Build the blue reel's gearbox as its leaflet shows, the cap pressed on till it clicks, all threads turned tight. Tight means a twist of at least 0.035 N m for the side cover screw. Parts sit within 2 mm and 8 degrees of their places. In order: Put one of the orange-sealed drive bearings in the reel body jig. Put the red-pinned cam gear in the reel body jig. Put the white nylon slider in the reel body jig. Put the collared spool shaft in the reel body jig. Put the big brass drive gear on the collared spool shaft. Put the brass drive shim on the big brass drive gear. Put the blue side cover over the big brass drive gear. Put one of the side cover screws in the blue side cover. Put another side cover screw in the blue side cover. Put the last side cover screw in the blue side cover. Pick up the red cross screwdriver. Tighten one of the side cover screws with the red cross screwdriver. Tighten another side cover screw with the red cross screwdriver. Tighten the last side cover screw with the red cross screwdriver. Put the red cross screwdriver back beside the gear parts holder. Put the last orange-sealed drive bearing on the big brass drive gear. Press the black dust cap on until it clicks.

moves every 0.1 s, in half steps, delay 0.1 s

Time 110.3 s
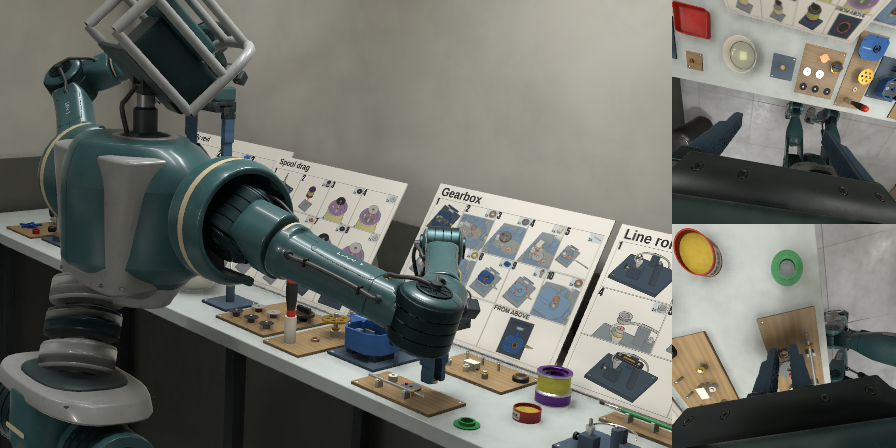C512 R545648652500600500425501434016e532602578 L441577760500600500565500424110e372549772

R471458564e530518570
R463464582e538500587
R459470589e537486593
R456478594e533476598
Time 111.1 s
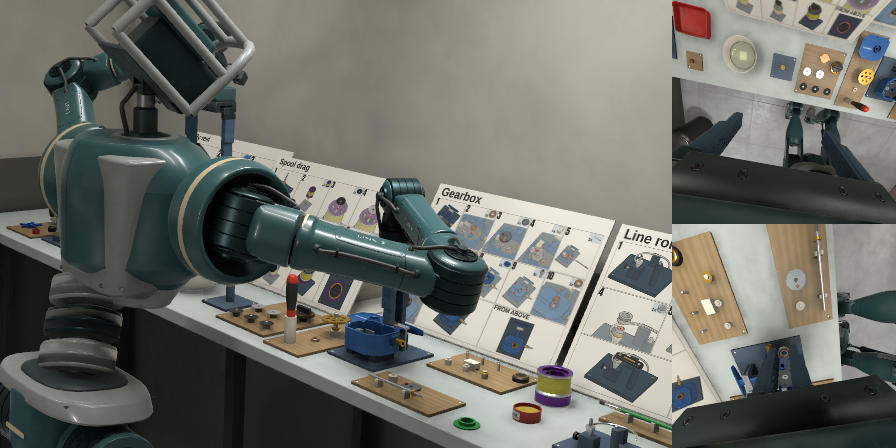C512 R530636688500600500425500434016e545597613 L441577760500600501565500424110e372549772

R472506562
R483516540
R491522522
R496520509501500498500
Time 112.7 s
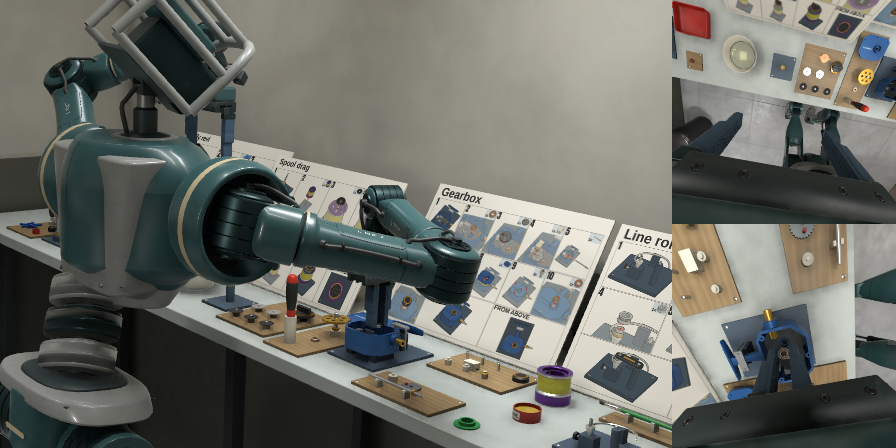C512 R524642700500600501424500435016e544598627 L441577760500600500565500424110e372550772

R500510500
R500512500
R500512500
R500510500
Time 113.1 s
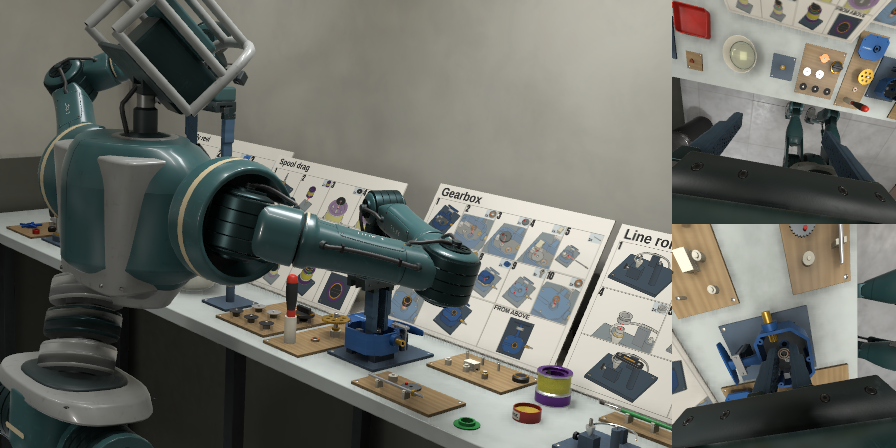C512 R524644699500600501424500435016e544599627 L441577760500600500565500424110e372550772

R500510500
R500510500
R500510500
R500510500
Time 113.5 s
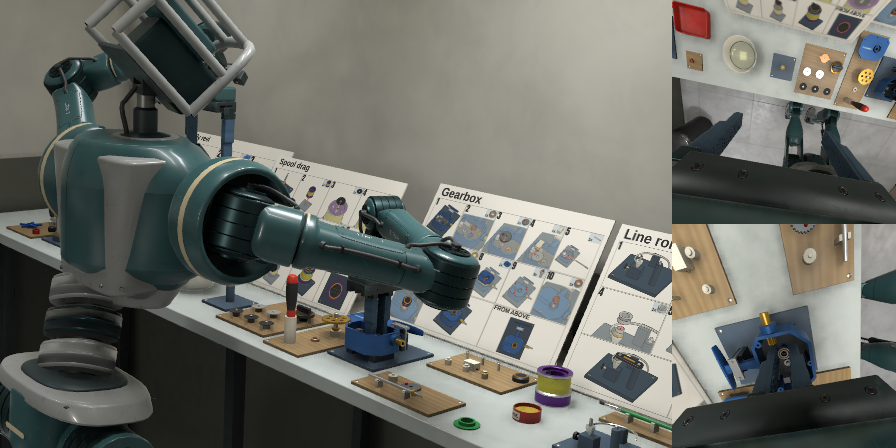C512 R524647699500600501424500435016e544600627 L441577760500600500565500424110e372550772

R500510500
R500510500
R500510500
R500510500
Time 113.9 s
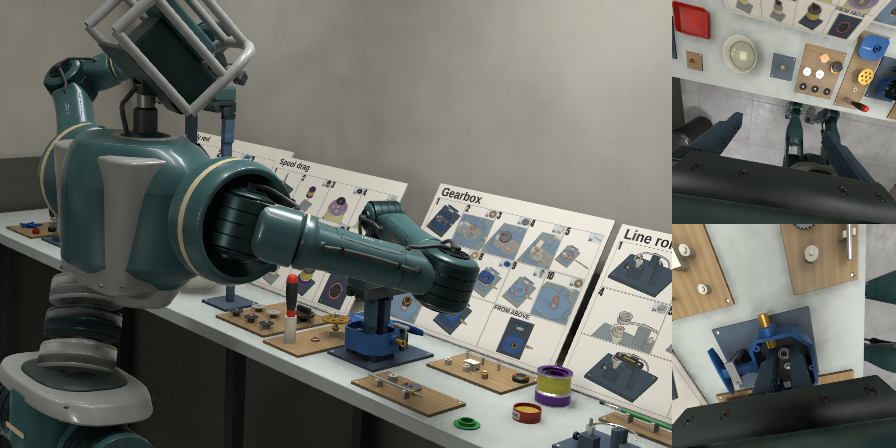C512 R524649699500600501424500435016e543601627 L441577760500600500565500424110e372550772

hold
hold
hold
R500498500500500500510
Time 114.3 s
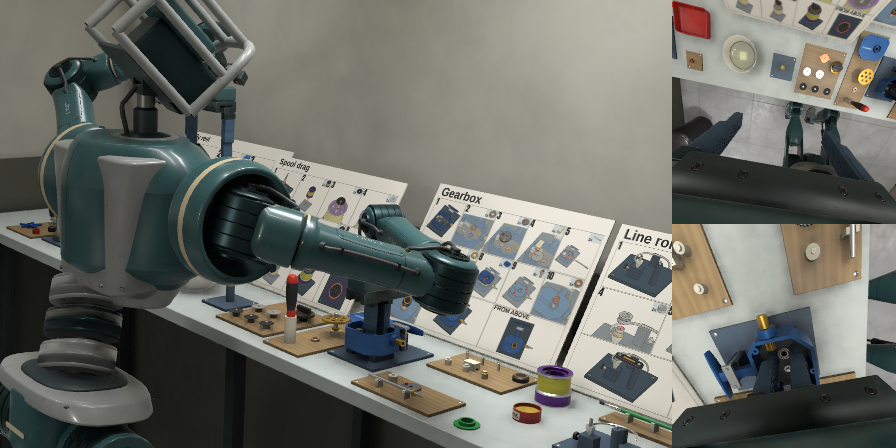C512 R524650699500600501424500435016e543601627 L441577760500600500565500424110e372550772

R500500500500500500506
R500500500
hold
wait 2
R500482500
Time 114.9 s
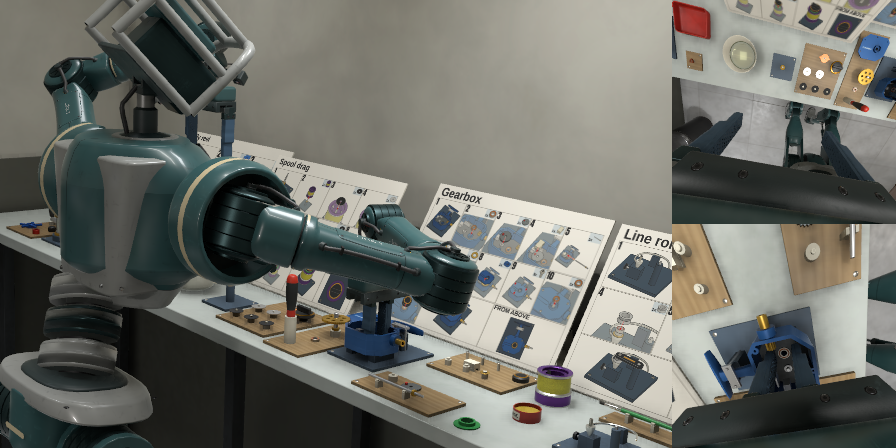C512 R524650699500600501424500435022e543601627 L441577760500600500565500424110e372550772

R500464500500500500492
R501452498
R504450491500498500500
R510464469500496500500
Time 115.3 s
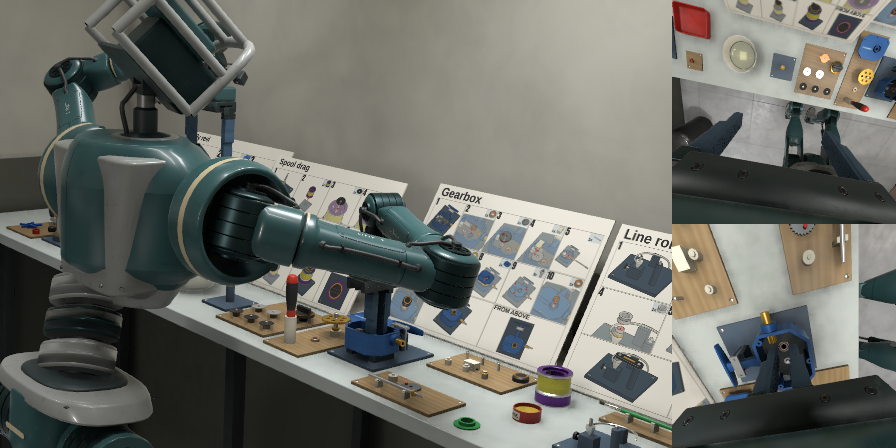C512 R524645699500600501424500435016e544598627 L441577760500600500565500424110e372550772

R517484446498496499500
R526502424498494499500
R530514410500492500500
R532522407500494500500
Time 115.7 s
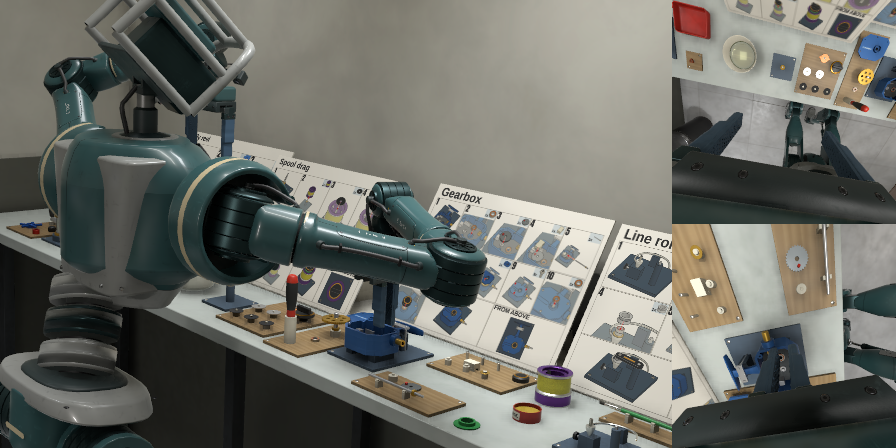C512 R528639688500600501426501432014e545596616 L441577760500600500565500424110e372550772

R530526410499494502500
R525526425499494502500
R519526443498494499500
R515524460498496499500
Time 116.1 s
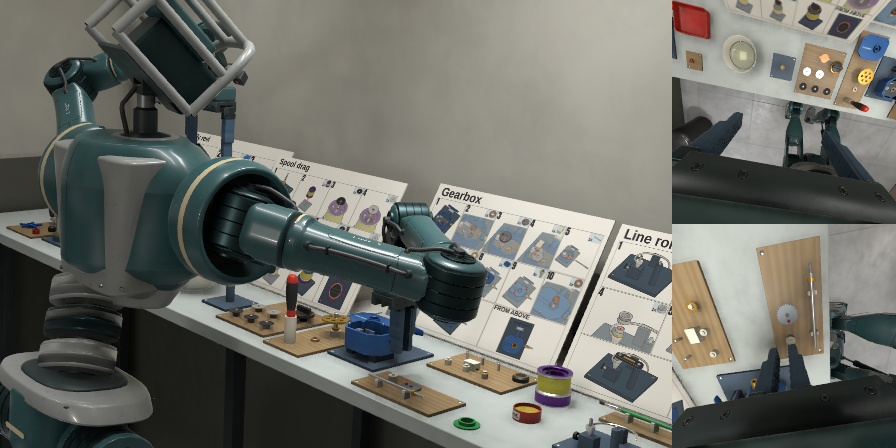C512 R534644669500600501430501429014e542595595 L441577760500600500565500424110e372550772

R509520473
R506516483
R503512493500498500500
R501508498
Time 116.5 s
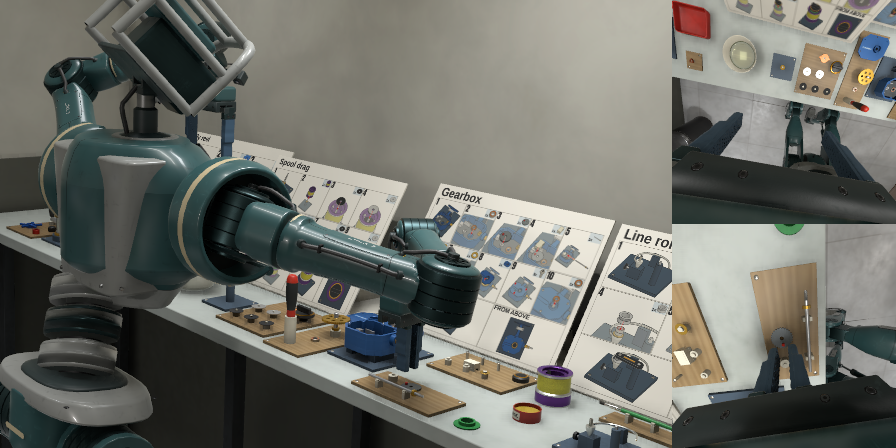C512 R536649663500600500431500427014e539595588 L441577760500600500565500424110e372550772

hold
R500500500
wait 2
R502506501
R502514501
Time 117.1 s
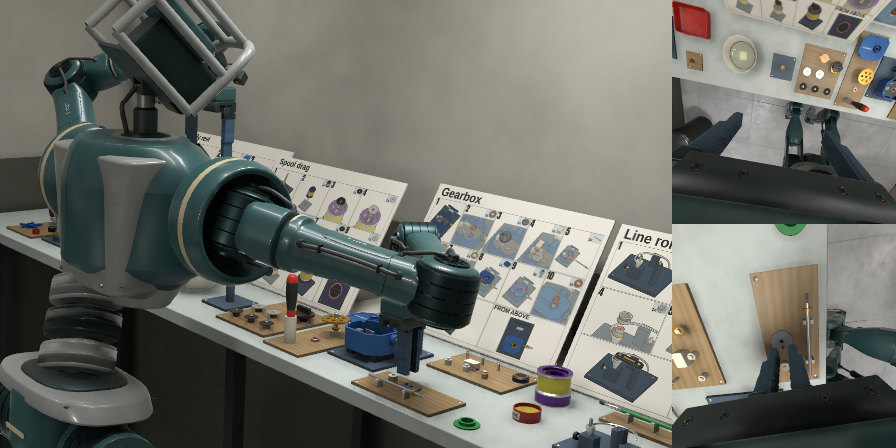C512 R536650662500600500432500427014e539595587 L441577760500600500565500424110e372550772

R502518501
R502518501
R500516500
R500512500
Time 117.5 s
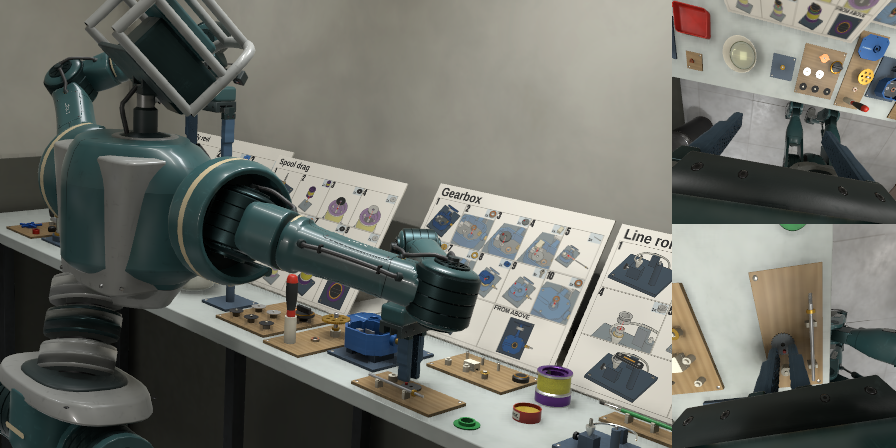C512 R537653663500600500432500427014e539596588 L441577760500600500565500424110e372550772

hold
hold
R499500502500502500486
hold
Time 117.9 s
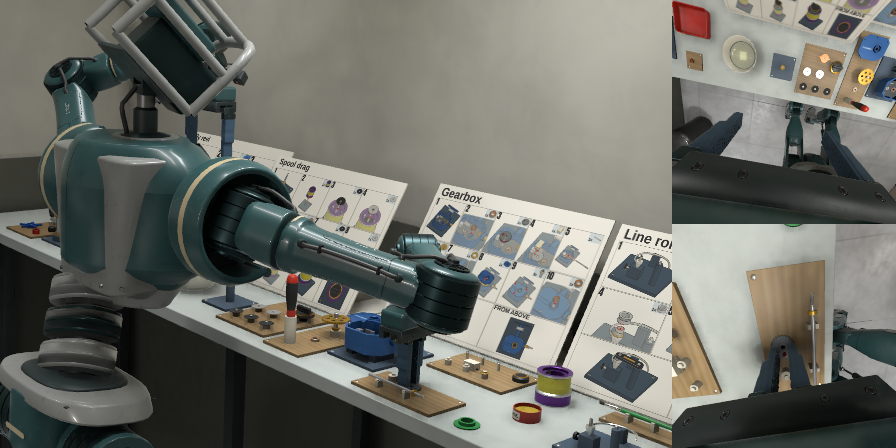C512 R537655663500600500432500427014e539596588 L441577760500600500565500424110e372550772

hold
hold
hold
hold
R500484500
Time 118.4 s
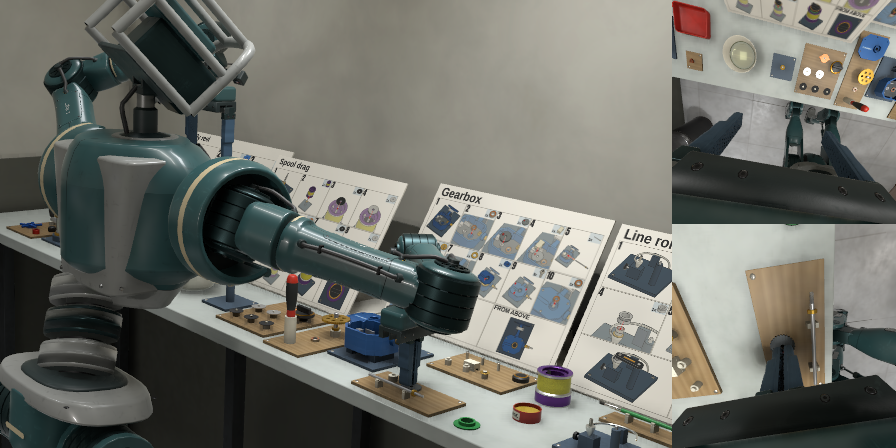C512 R537655663500600500431500427003e539597588 L441577760500600500565500424110e372550772

R500468500
R497458507
R491454518500502500500
R483454540500504500500
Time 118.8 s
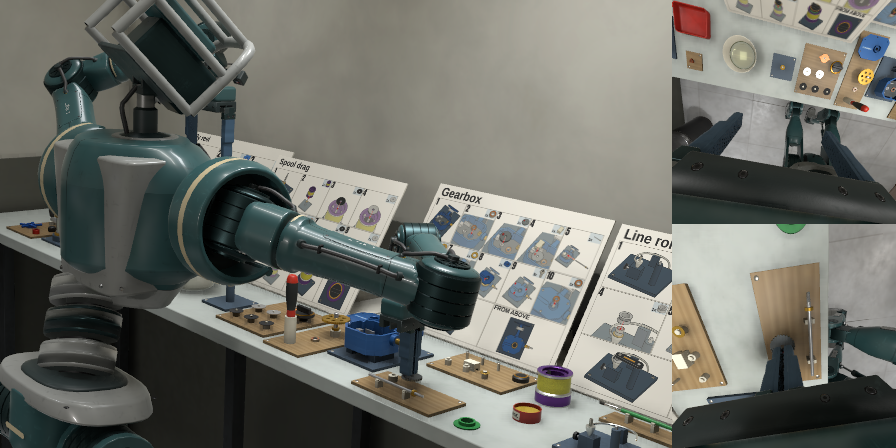C512 R536649663500600500431500427003e539595588 L441577760500600500565500424110e372550772

R475458561500504500500
R467466577500504500500
R463472585500506500500e518498600
R461480590500506500500
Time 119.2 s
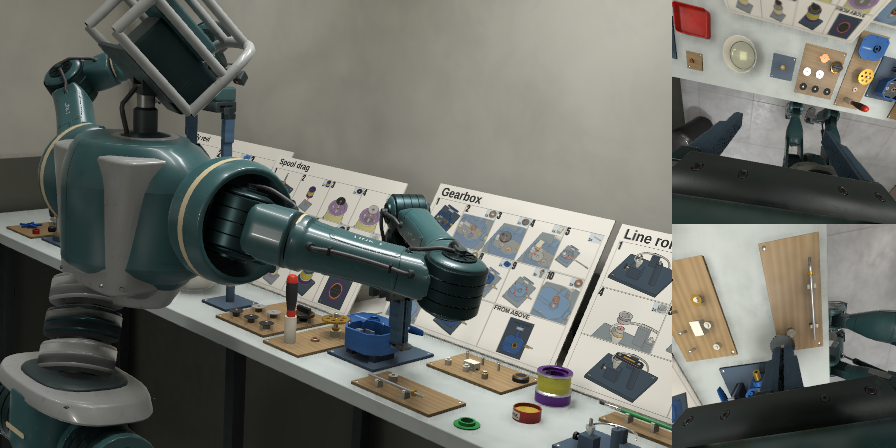C512 R531640676500600500429500430003e543596602 L441577760500600501565500424110e372550772

R461486590500506500500
R461494585500506500500
R466500579503506499500
R471510564503504499500
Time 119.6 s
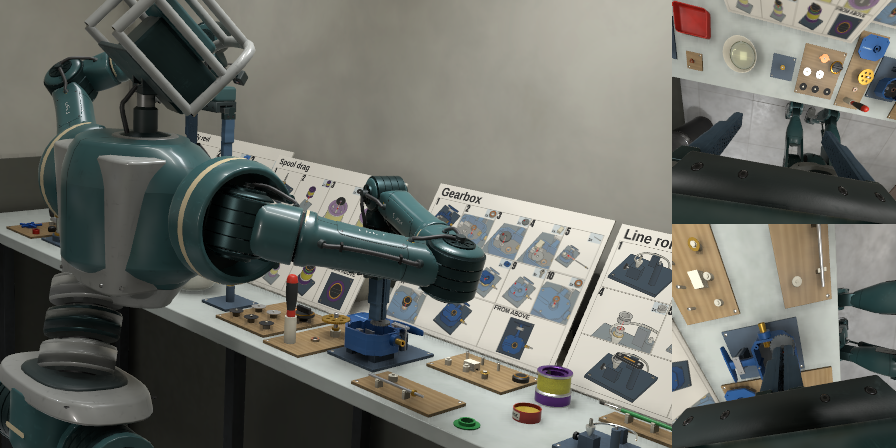C512 R523637695500600500426499433003e545595625 L441577760500600501565500424110e372549772

R480518546
R490526524500502500500
R497526507
R500522500
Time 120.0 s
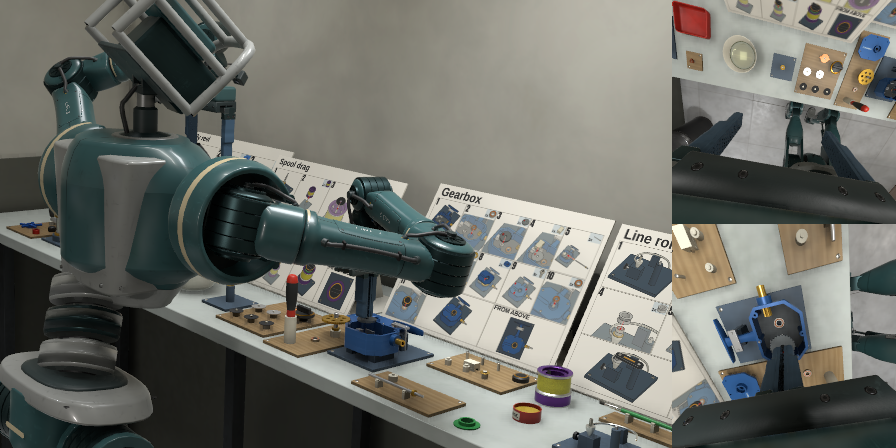C512 R519640705500600500424500435003e543597635 L441577760500600500565500424110e372549772

R500514500
R500506500
hold
hold
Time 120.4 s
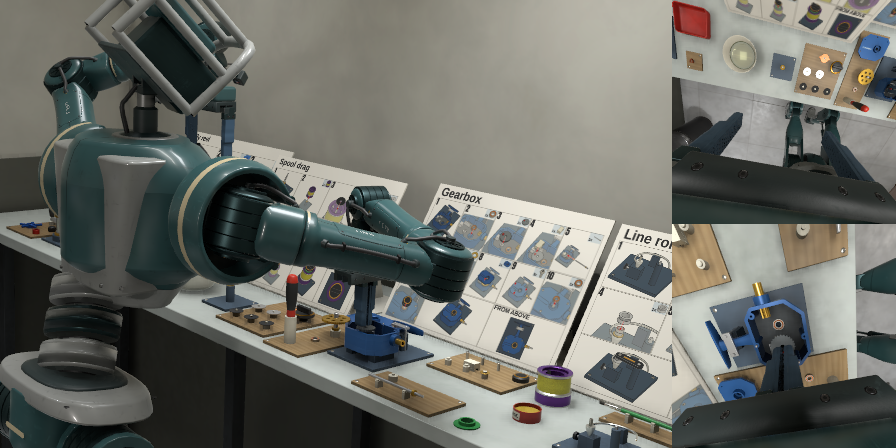C512 R519644706500600500424500435003e542599635 L441577760500600500565500424110e372549772

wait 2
R500502500
R500506500
R500510500
R500510500
R500510500
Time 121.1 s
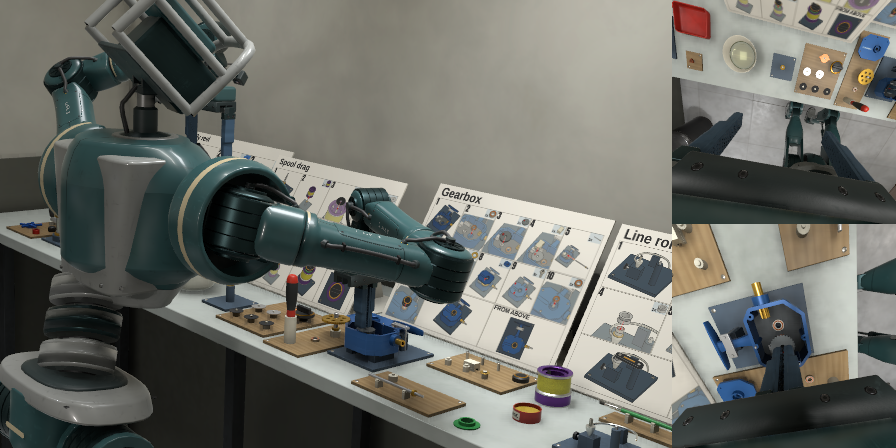C512 R519645706500600500424500435003e542599635 L441577760500600500565500424110e372549772

R500510500
R500512500
R500510500
R500508500
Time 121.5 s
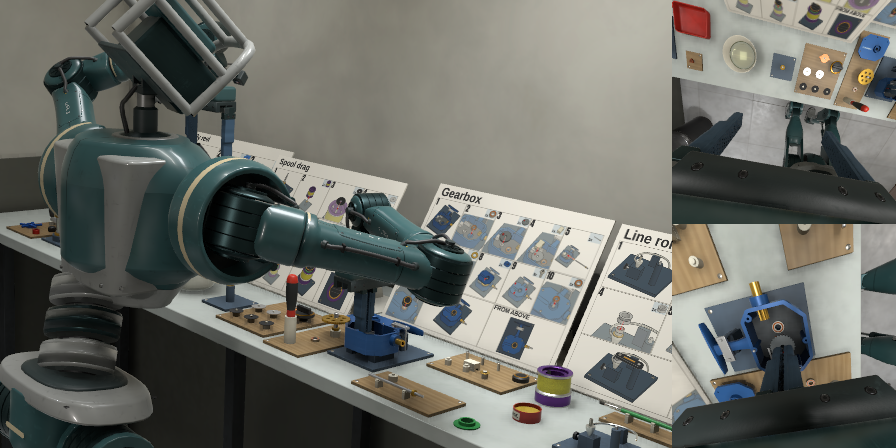C512 R519647706500600500424500435003e542601635 L441577760500600500565500424110e372549772

hold
hold
hold
R500500500502500501510
R500500500502500501509
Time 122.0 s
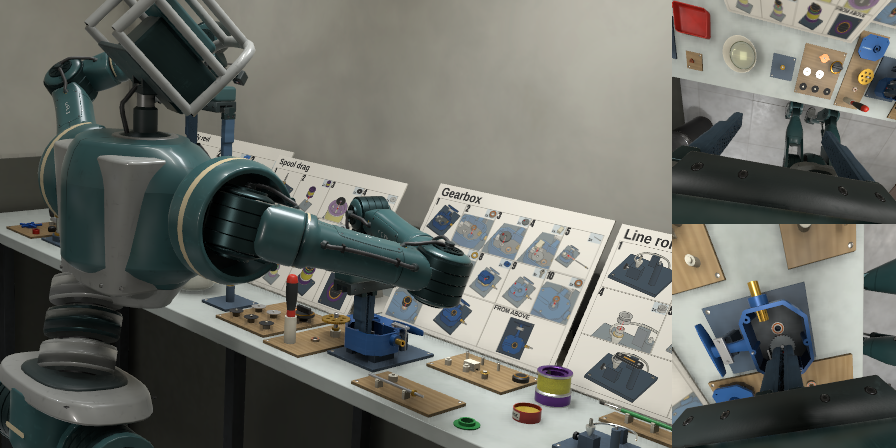C512 R519648706500600500424500435003e542601635 L441577760500600500565500424110e372549772

hold
R500500500
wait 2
R500484500
R503466499498498499521
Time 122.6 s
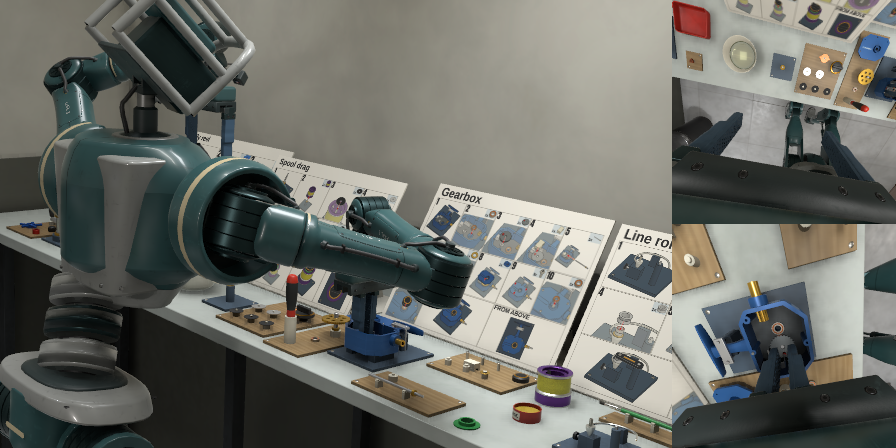C512 R519648705500600501424500435012e542601634 L441577760500600500565500424110e372549772

R508456497498492499500
R516458494500480500500
R542468487500460500500
R566482479500442500500
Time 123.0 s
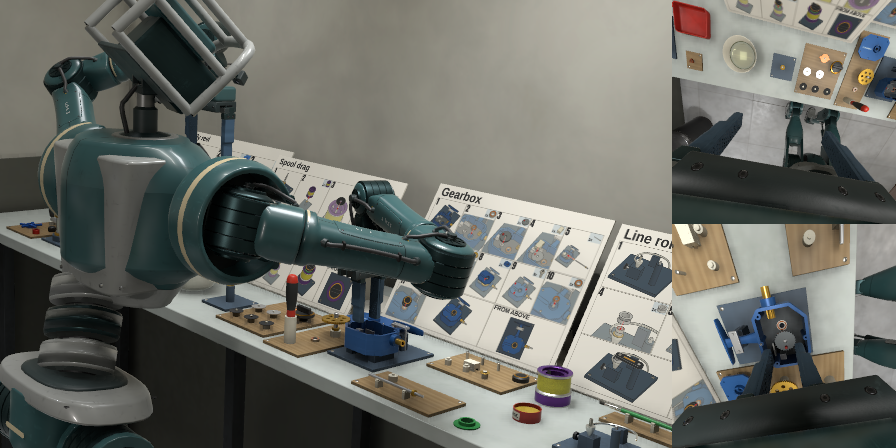C512 R520640705500600501429500430033e543597634 L441577760500600500565500424110e372549772

R586492473500428500500
R594498470500418500500
R599504470500414500500
R597510469500414500500
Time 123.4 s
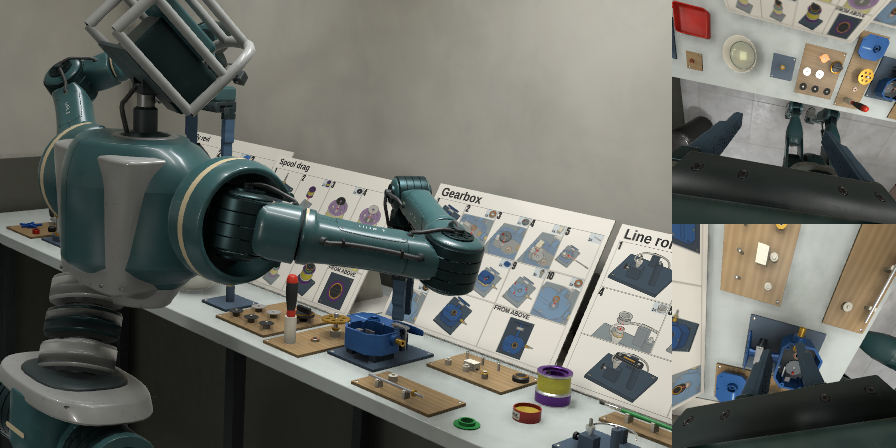C512 R538637699500600501473501404033e545593625 L441577760500600500565500424110e372549772

R594516472501416498500
R586522473501422498500
R571526477499434497500
R554526484499448497500
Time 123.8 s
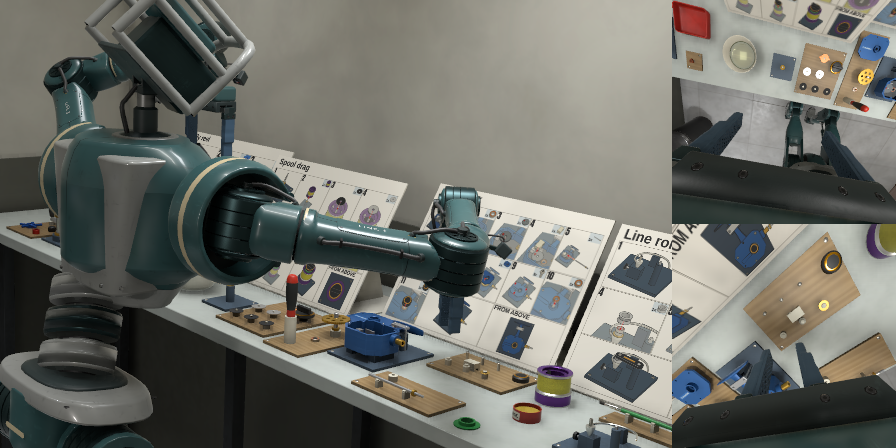C512 R558641692500600501533501406033e546592618 L441577760500600500565500424110e372549772

R536524491501462498500
R521522493500472500500
R511518496500480500500
R504514500500488500500
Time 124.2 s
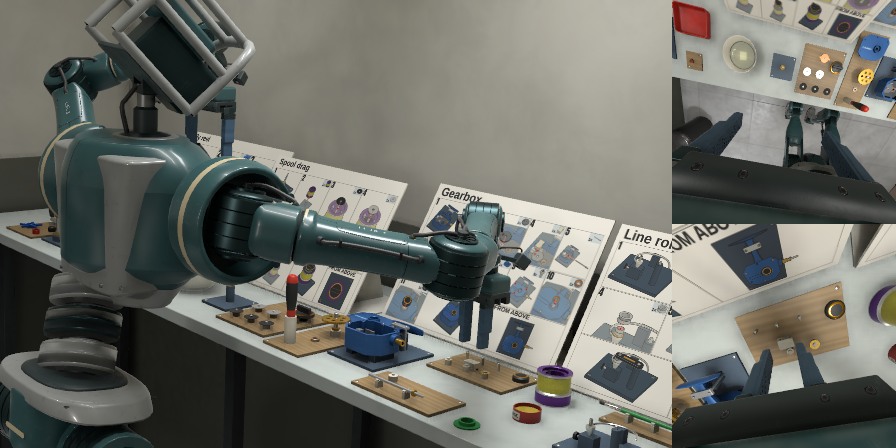C512 R567646689500600501561500420033e545593617 L441577760500600500565500424110e372549772

hold
R500502500
hold
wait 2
R500508500
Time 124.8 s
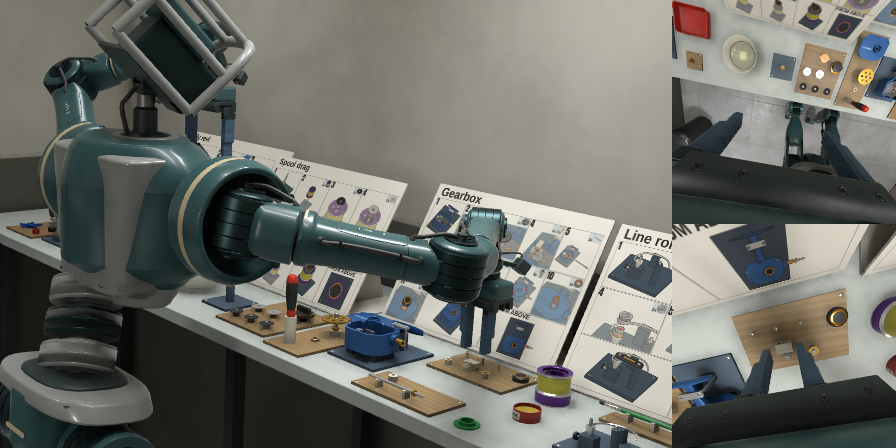C512 R567648689500600501565500424033e545594617 L441577760500600500565500424110e372549772

R499516502
R499520502
R502520501499500497500
R500518500
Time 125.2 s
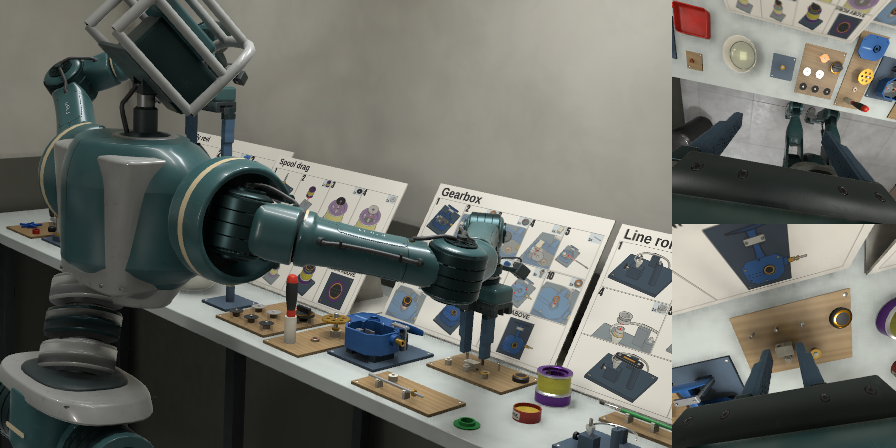C512 R567650689500600501565500424033e545595617 L441577760500600500565500424110e372549772

R499514502
hold
hold
R500500500502500501482
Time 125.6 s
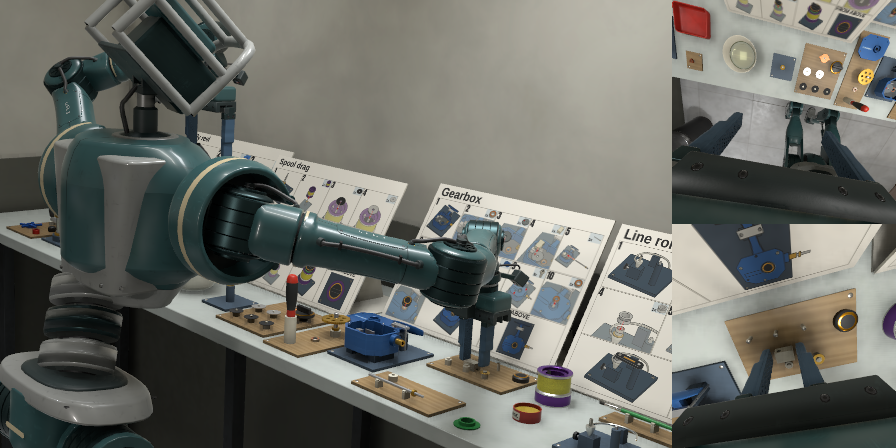C512 R567653690501600500565499424033e545596618 L441577760500600500565500424110e372549772

hold
hold
hold
hold
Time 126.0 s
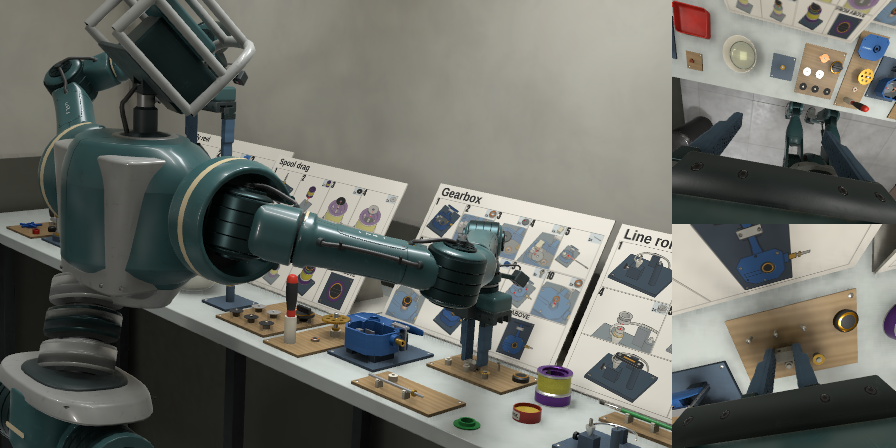C512 R567653690501600501565500424025e545596618 L441577760500600500565500424110e372549772

hold
R500482500
R498466499500502500500
R490454502500516500500
R479452507499534502500
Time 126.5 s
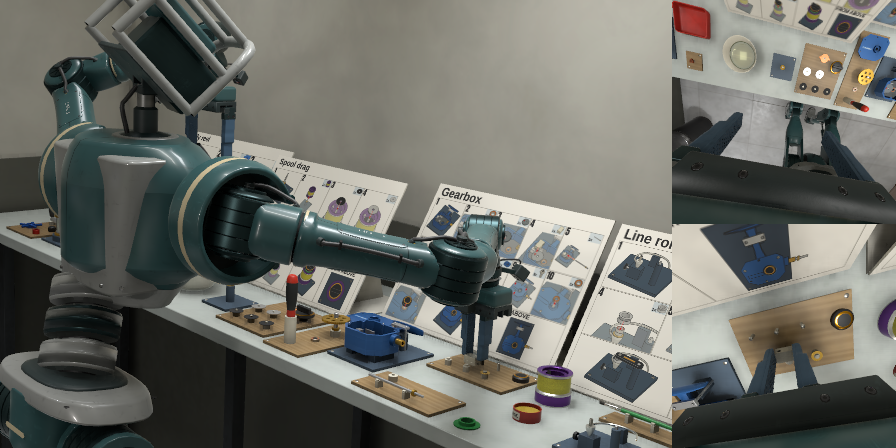C512 R567650690501600501564500423024e545595617 L441577760500600500565500424110e372549772

R455454516500554500500
R430460521500570500500
R414466527500578500500
R407474531499582502500
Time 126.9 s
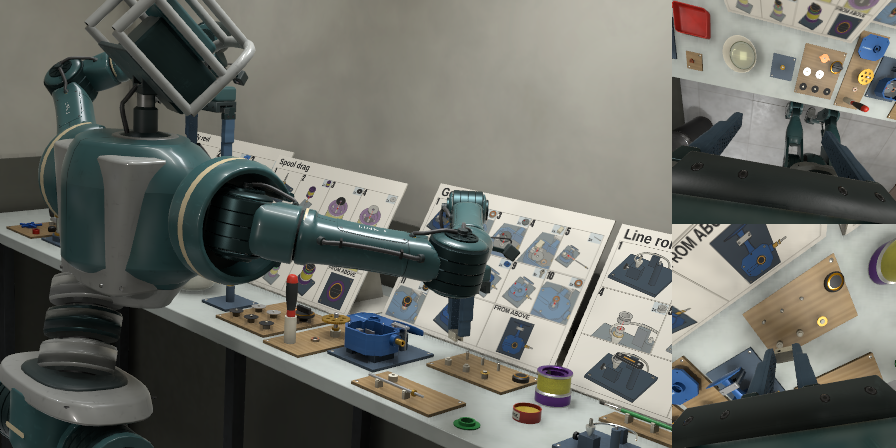C512 R558640693501600501531500405024e546592619 L441577760500600500565500424110e372549772

R404482529499586502500
R403488531502586501500
R406494530502584501500
R412500526499578502500
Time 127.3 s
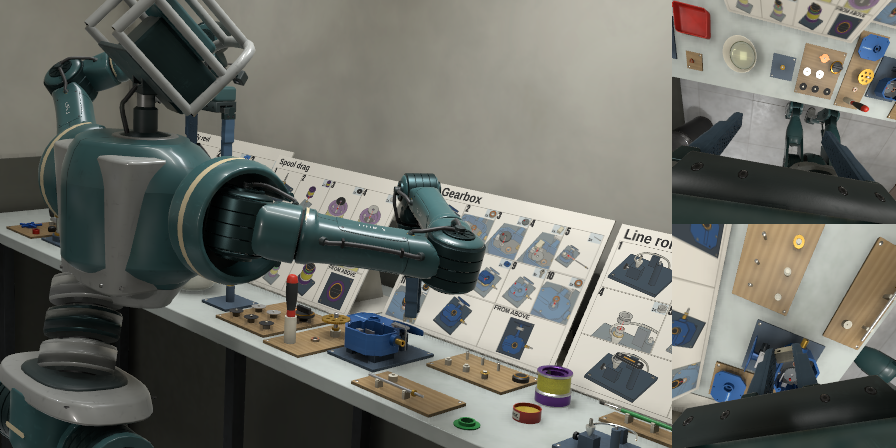C512 R537636700501600501470501405024e545593626 L441577760500600500565500424110e372549772

R428510521499566502500
R447518517500552500500
R471526510502530501500
R489528504502512501500
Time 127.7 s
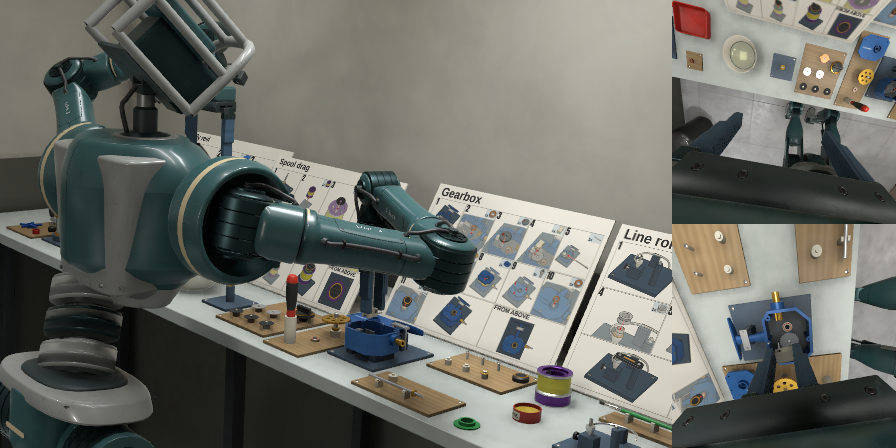C512 R521637705501600500428500430024e543596635 L441577760500600500565500424110e372549772

R500522500
R503514499
R500508500
hold
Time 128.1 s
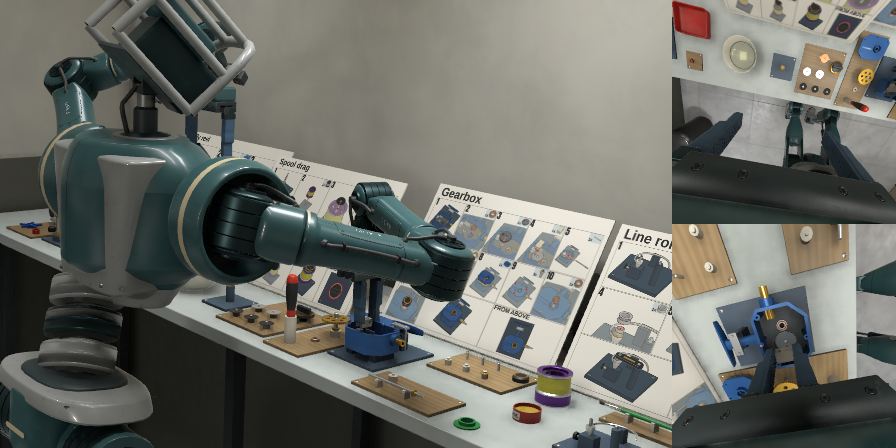C512 R520642705500600500424501434024e543598635 L441577760500600500565500424110e372549772

R500500500
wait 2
R500502500
R501504503
R501508503
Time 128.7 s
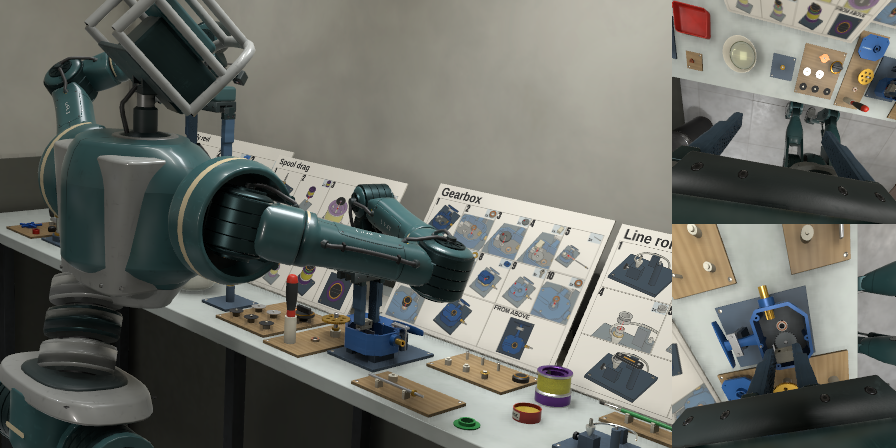C512 R520643705501600501425501434024e543599635 L441577760500600500565500424110e372549772

R500510500
R500510500
R500508500
R500508500
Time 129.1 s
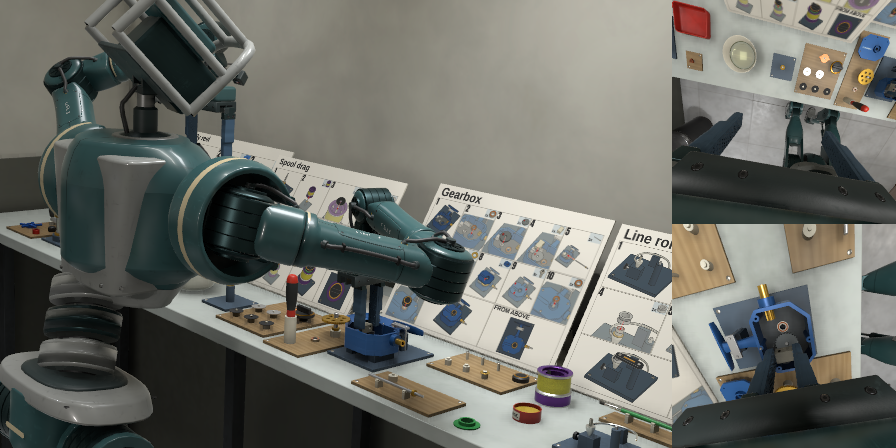C512 R520645706501600501425501434024e542600635 L441577760500600500565500424110e372549772

R500508500
R500506500
hold
hold
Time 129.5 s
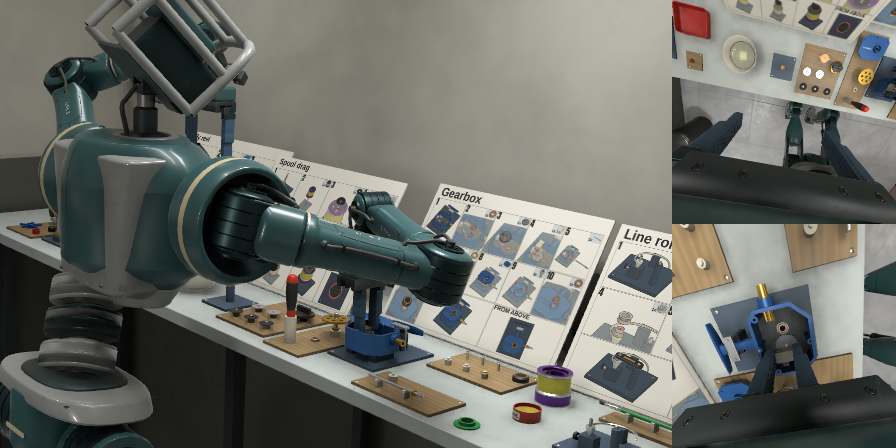C512 R520646706501600500425501434024e542600635 L441577760500600500565500424110e372549772

R500500500500500500510
R500500500500500500505
hold
hold
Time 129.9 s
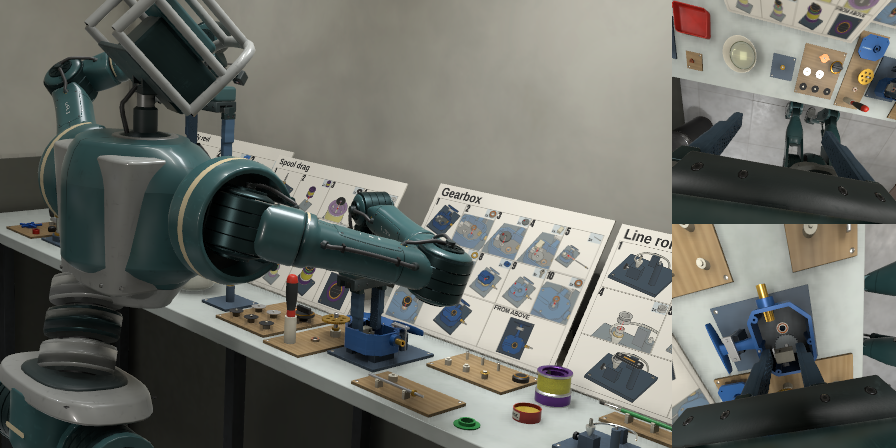C512 R520646706501600500425501434029e542600635 L441577760500600500565500424110e372549772

hold
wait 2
R500484500
R501466498500500500489
R503458488
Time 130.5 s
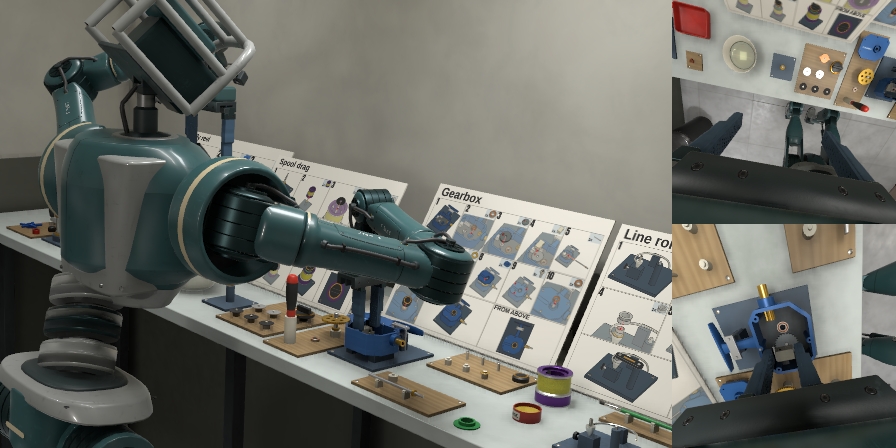C512 R520644706501600501425501434029e542600635 L441577760500600500565500424110e372549772

R508460475
R515468450
R525478425
R530488410
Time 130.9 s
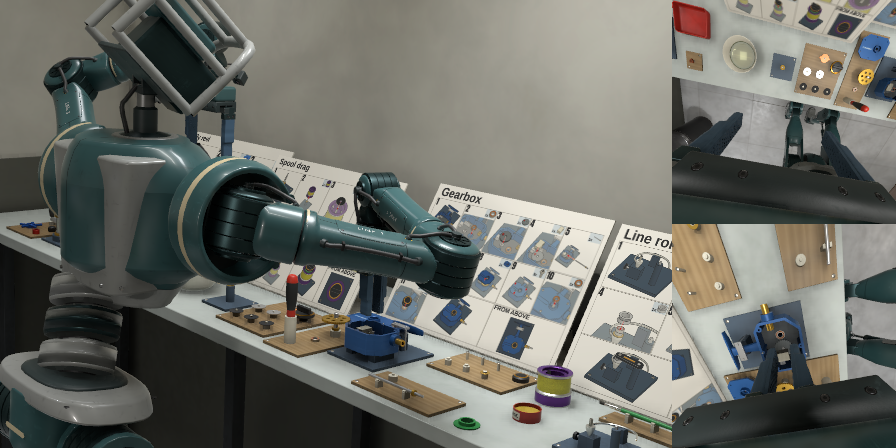C512 R523636698501600501425501434018e544596629 L441577760500600500565500424110e372549772

R532496402
R533504400
R533508400
R533512400
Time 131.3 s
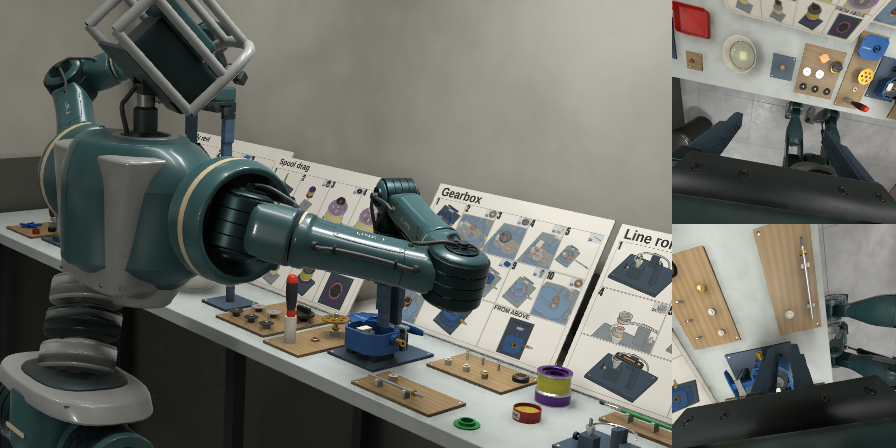C512 R529635677501600501425501434018e544594607 L441577760500600500565500424110e372549772

R534516403
R531522408
R528526416
R522526431
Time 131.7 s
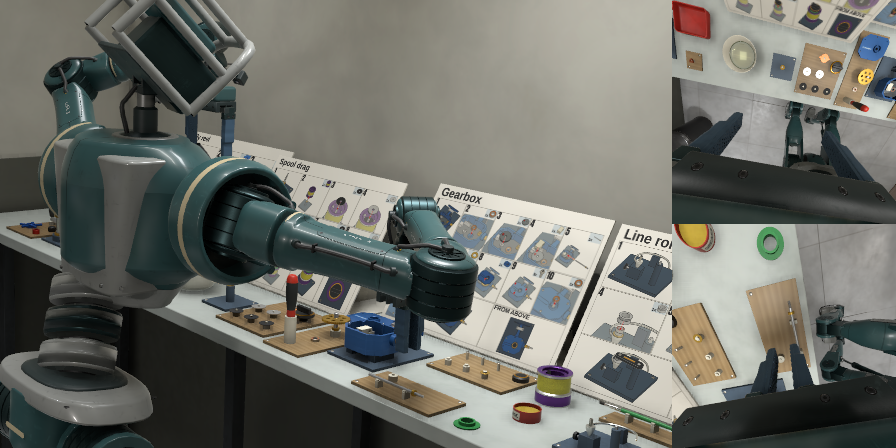C512 R536639656501600501425501434018e537591583 L441577760500600500565500424110e372549772

R517524446
R513524464
R509522478
R503518488
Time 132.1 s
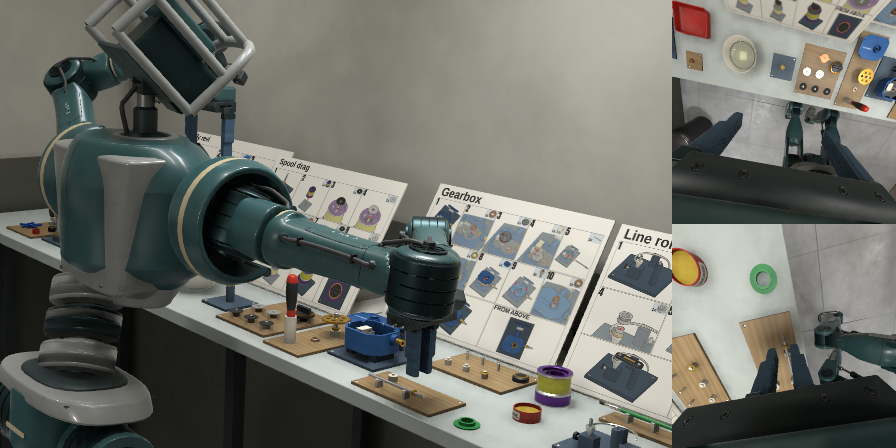C512 R539645645501600500425501434018e530587571 L441577760500600500565500424110e372549772

R503514495
R501508498
hold
hold
